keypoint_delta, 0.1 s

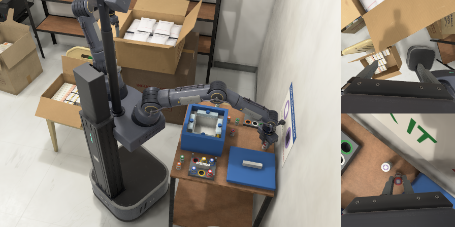R 557 1398 1135, 11 99 6, 50 -1 -87, 24. L -358 1144 1859, 0 100 0, 71 0 -71, 110. Base. Camera 1436, 2 72 70, 100 -2 0

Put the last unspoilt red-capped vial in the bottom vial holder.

R501499499503501492494501507 L500500500500500500500500500 B500500500
